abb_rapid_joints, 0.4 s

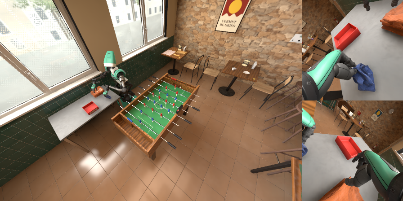R joints 43 31 -40 110 42 -66 10, 530 -34 154, 17 13 -98, 75 63 21, 41, tips 15 8 125, 15 85 126, 6 44 75, -10 40 66, -21 39 59. L joints 30 55 -46 134 21 -81 62, 422 159 86, 3 0 -100, -100 -1 -3, 0, tips 15 -38 124, 22 -53 126, 2 -49 125, -12 -47 122, -27 -49 110. Torso joints 259. Base. Camera 635 1816 1436, -41 -53 -74, -74 67 -6
T_ROB_R: MoveAbsJ [42.5,31.1,-39.8,110.4,41.9,-66.0,9.8], vmax, fine, tool0;
T_ROB_R: g_MoveTo 41.4;
T_ROB_R: Set_thumb [14.8,7.8,124.6];
T_ROB_R: Set_index [15.3,84.8,125.5];
T_ROB_R: Set_middle [6.2,43.5,74.6];
T_ROB_R: Set_ring [-10.0,40.2,65.9];
T_ROB_R: Set_little [-21.4,39.1,59.3];
T_ROB_L: MoveAbsJ [29.7,55.0,-46.0,133.9,20.9,-81.2,62.0], vmax, fine, tool0;
T_ROB_L: g_MoveTo 0.0;
T_ROB_L: Set_thumb [15.3,-38.0,124.1];
T_ROB_L: Set_index [22.0,-52.7,126.3];
T_ROB_L: Set_middle [1.8,-49.0,124.7];
T_ROB_L: Set_ring [-12.2,-46.9,121.9];
T_ROB_L: Set_little [-27.1,-48.5,109.6];
Set_torso [259.2];
Set_base [0.0,0.0,0.0];

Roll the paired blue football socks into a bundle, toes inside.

T_ROB_R: Set_thumb [14.9,7.7,124.6];
T_ROB_R: Set_index [15.4,85.0,125.5];
T_ROB_R: Set_little [-20.7,39.2,59.0];
T_ROB_L: MoveAbsJ [32.2,53.5,-44.9,131.8,22.3,-81.2,60.0], vmax, fine, tool0;
T_ROB_L: g_MoveTo 0.4;
T_ROB_L: Set_thumb [21.2,-78.1,101.9];
T_ROB_L: Set_index [17.8,-24.6,112.3];
T_ROB_L: Set_middle [4.6,-39.6,119.1];
T_ROB_L: Set_ring [-12.3,-47.0,122.0];
T_ROB_L: Set_little [-27.0,-48.5,109.6];
Set_base [-0.2,0.1,0.0];
